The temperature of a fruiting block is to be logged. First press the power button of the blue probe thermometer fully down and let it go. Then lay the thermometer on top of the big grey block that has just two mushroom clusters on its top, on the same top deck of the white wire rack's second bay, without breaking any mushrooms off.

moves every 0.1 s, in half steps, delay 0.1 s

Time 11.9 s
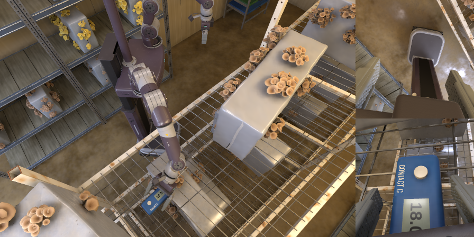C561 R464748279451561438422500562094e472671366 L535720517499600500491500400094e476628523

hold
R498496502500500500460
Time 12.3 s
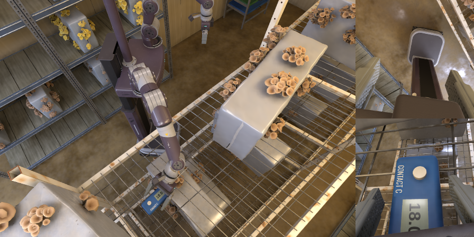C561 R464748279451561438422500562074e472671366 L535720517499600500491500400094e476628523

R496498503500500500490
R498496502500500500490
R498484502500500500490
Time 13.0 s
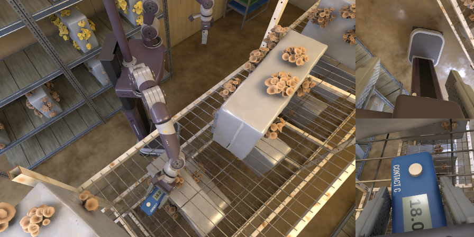C561 R464740279451561438422500562068e471667367 L535720516499600500491500400094e476628523

R499476504
hold
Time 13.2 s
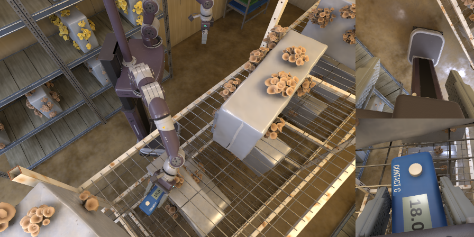C561 R464736279451562438422500562068e470664369 L535720517499600500491500400094e476628523

R498498500
hold
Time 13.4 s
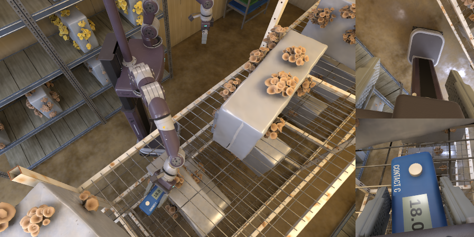C561 R464736279451562438422500562068e470664369 L535720517499600500491500400094e476628523

hold
hold
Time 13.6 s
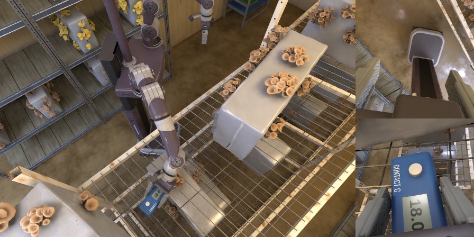C561 R464736279451562438422500562068e470664369 L535720516499600500491500400094e476628523

R497494506
hold
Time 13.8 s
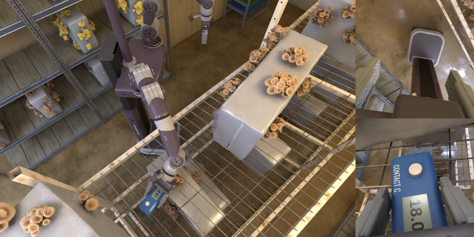C561 R464736279451561438422500562068e470664369 L535720517499600500491500400094e476628523

hold
hold
R518478510500494500500
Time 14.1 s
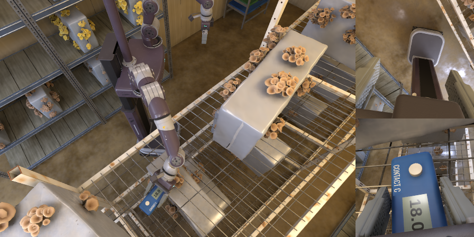C561 R464736279451561438422500562068e470663369 L535720517499600500491500400094e476628523

R539458517502486500500
R554440523504480499500
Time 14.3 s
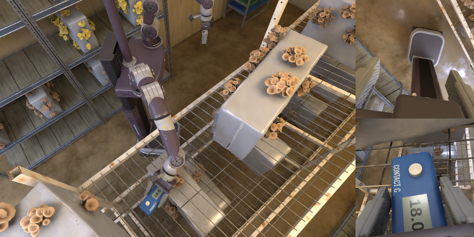C561 R465735279452562438421500561068e471663370 L535720516499600500491500400094e476628523

R558434528504478501500
R567426531504474501500
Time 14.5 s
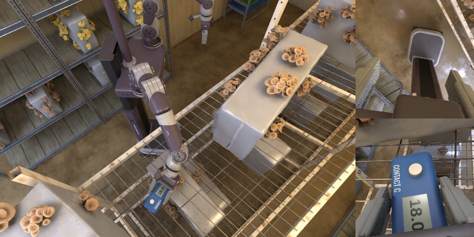C561 R471729281456562435417499555068e472658373 L535720516499600500491500400094e476628523

R571422534504472499500
R574422536504470499500
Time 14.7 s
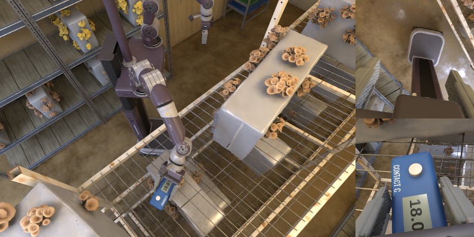C561 R478722284462563432412498548068e472653378 L535720517499600500491500400094e476628523

R574422538504470499500
R574420540502470500500
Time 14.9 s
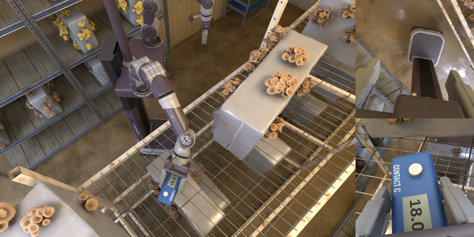C561 R486714288469564430408497538068e473648383 L535720517499600500491500400094e476628523

R573418542502470500500
R573420544502468498500
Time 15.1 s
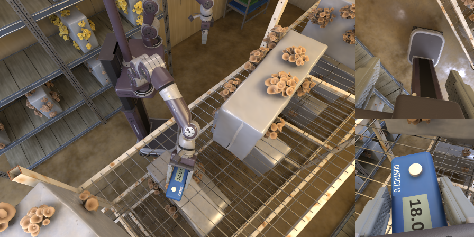C561 R494706292477565427404497528068e473644388 L535720517499600500491500400094e476628523

R573420546502468498500
R573422548500468498500
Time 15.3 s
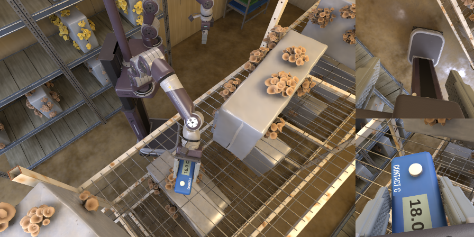C561 R502699296485565426401497517068e472641392 L535720517499600500491500400094e476628523

R573422548500466498500
R574422550498466498500
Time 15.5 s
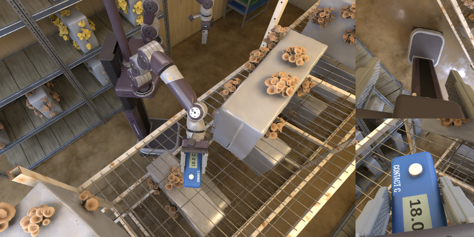C561 R510691301494566425400497506068e471638397 L535720517499600500491500400094e476628523

R574424554498466498500
R575424556498466498500
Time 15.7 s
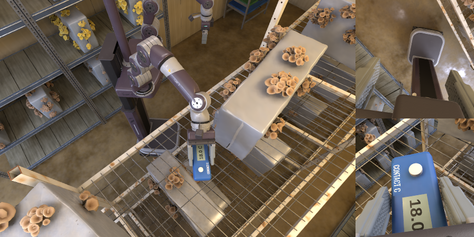C561 R518683305504565424400498493068e471635401 L535720517499600500491500400094e476628523

R575428558499464496500
R575430562497464496500
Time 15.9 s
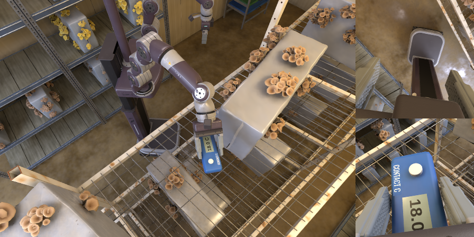C561 R526676311513565425402498481068e470634404 L535720517499600500491500400094e476628523

R576432564497462496500
R580440567497462496500
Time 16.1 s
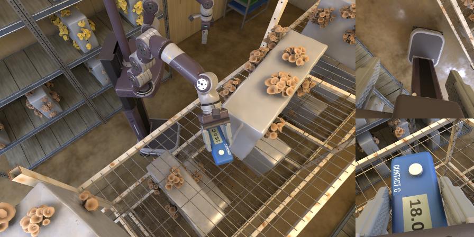C561 R534669317523564427405499469068e470633406 L535720517499600500491500400094e476628523

R583448571497462496500
R583460573497462496500
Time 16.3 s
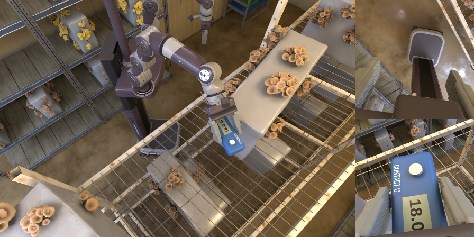C561 R542663324533563430410499456068e471632408 L535720517499600500491500400094e476628523

R583472573497462496500
R577484570497466496500
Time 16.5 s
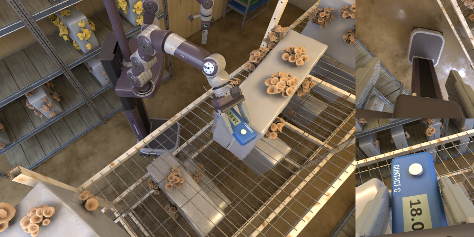C561 R551659331543563435417500445068e472632410 L535720517499600500491500400094e476628523

R567490563497470496500
R556496553498474498500 L496498503
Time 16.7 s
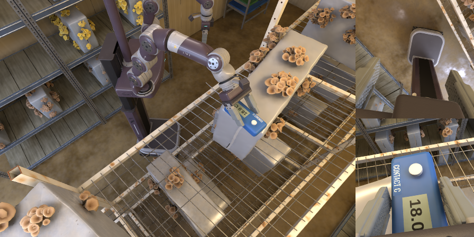C561 R560657338551562440424500435068e474633411 L535720517499600500491500400094e476628523

R542498543500480498500
R524496525500488498500
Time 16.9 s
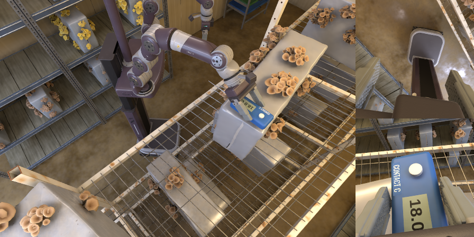C561 R566657343557561445430499428068e475633411 L535720517499600500491500400094e476628523

hold
hold
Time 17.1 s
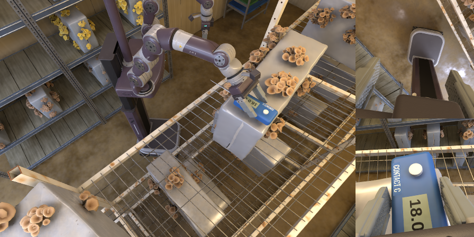C561 R569657346560561447434500425068e476633412 L535720517499600500491500400094e476628523

hold
hold
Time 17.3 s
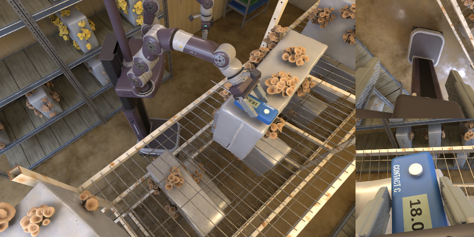C561 R569657346560560448434500425068e476634412 L535720517499600500491500400094e476628523

R497498505
R496498503
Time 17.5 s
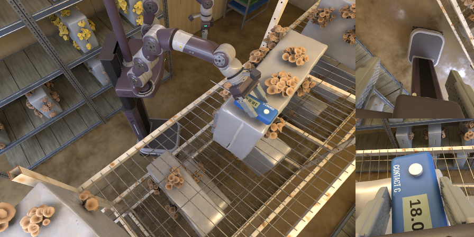C561 R569657346560560448434500425068e476634412 L535720517499600500491500400094e476628523

hold
hold
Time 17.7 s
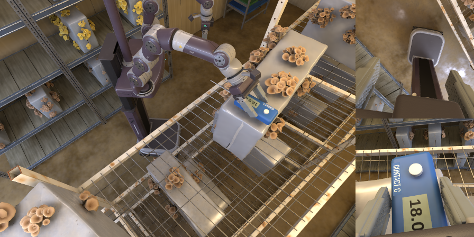C561 R569657346560560448434500425068e476633412 L535720517499600500491500400094e476628523

hold
R492512503
R488526504
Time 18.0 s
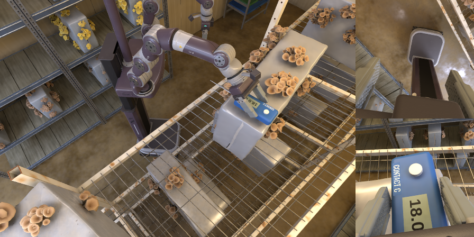C561 R569658346560560448434500425068e476633412 L535720517499600500491500400094e476628523

R488530504
R492524503
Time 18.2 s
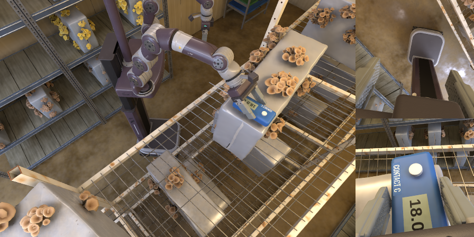C561 R568661346560560447434500425068e475633412 L535720517499600500491500400094e476628523

R496512503
hold
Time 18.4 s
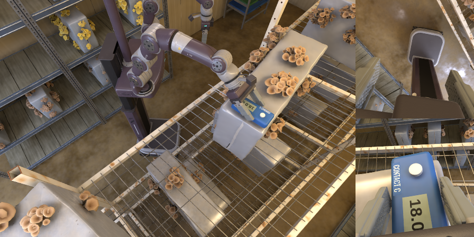C561 R568664346560560447434500425068e475633412 L535720517499600500491500400094e476628523

hold
R496500503500500500522
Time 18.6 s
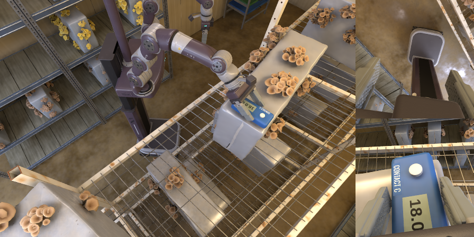C561 R568664346560560448434500425068e475633412 L535720517499600500491500400094e476628523

hold
hold
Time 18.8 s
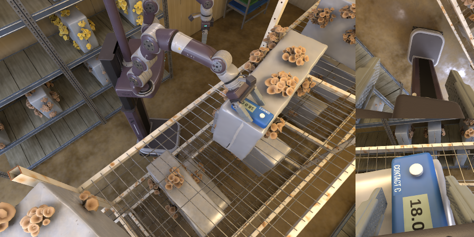C561 R568664346560560448434500425090e475633412 L535720517499600500491500400094e476628523

hold
R493482505
R486452512
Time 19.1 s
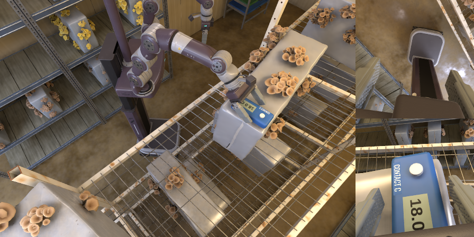C561 R568664346560560448434500425090e475633412 L535720517499600500491500400094e476628523

R476430519
R469426525
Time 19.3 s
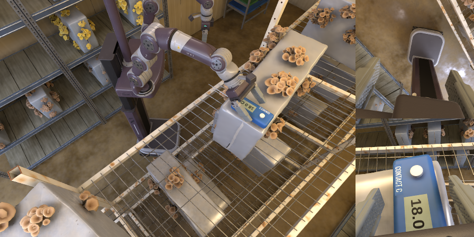C561 R567660347560560448434500425090e474632413 L535720517499600500491500400094e476628523

R464432529
R462440534
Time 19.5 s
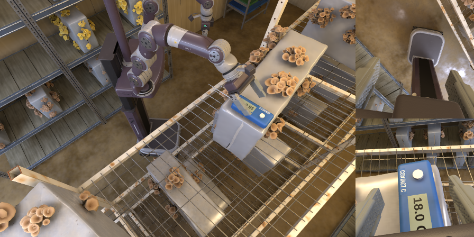C561 R564653349560560448434500425090e471631414 L535720517499600500491500400094e476628523

R460456534
R460470532
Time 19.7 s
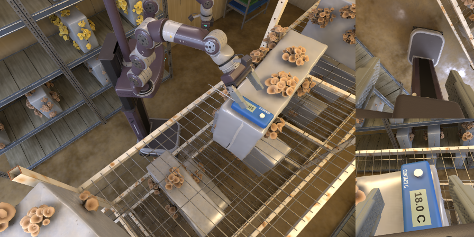C561 R561647353560560448434500424090e468629417 L535720517499600500491500400094e476628523

R469482525
R484492512
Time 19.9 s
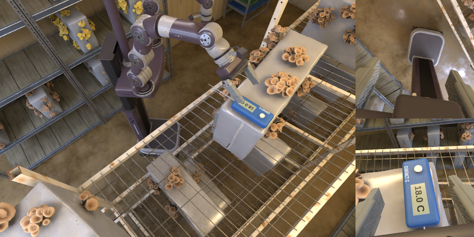C561 R557643356560560448434500424090e464628419 L535720517499600500491500400094e476628523

hold
hold
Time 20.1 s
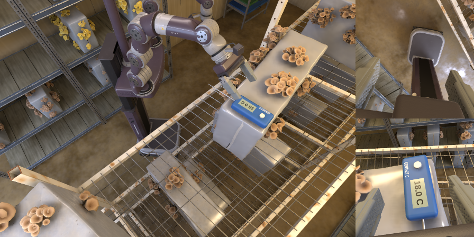C561 R555643358560560448434500425090e463627420 L535720517499600500491500400094e476628523

hold
hold
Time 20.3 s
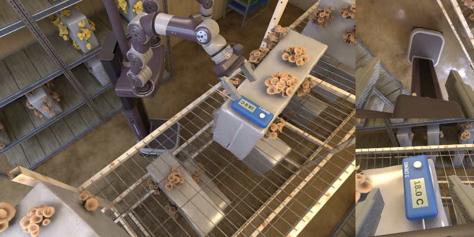C561 R555643357560560448434500425090e463627420 L535720517499600500491500400094e476628523

hold
hold
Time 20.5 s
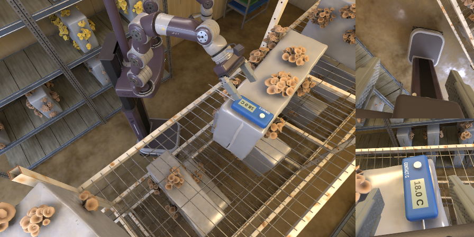C561 R555643357560560448434500424090e463627420 L535720517499600500491500400094e476628523

hold
hold
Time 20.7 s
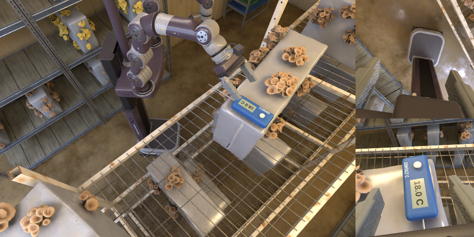C561 R555643357560560448434500424090e463627420 L535720517499600500491500400094e476628523

hold
hold
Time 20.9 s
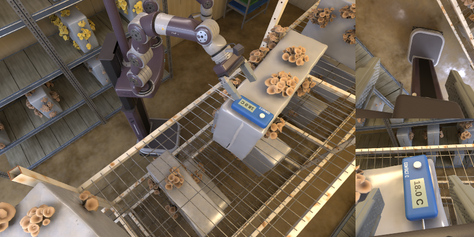C561 R555643357560560448434500425090e463627420 L535720517499600500491500400094e476628523

hold
hold
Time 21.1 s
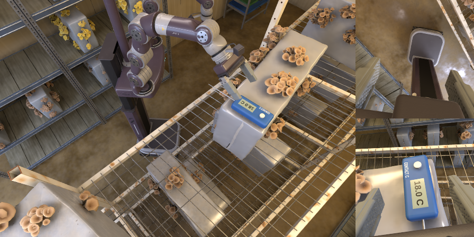C561 R555643357560560448434500424090e463627420 L535720517499600500491500400094e476628523

hold
hold
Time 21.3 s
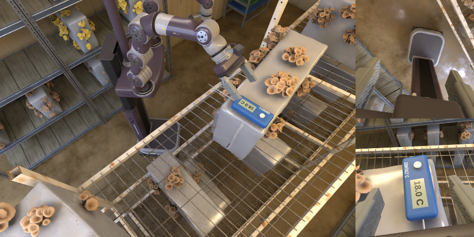C561 R555643357560560448434500424090e463627420 L535720517499600500491500400094e476628523

hold
hold
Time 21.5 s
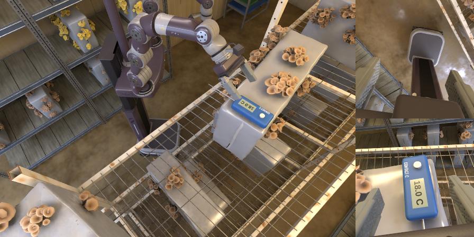C561 R555643357560560448434500425090e463627420 L535720517499600500491500400094e476628523

done
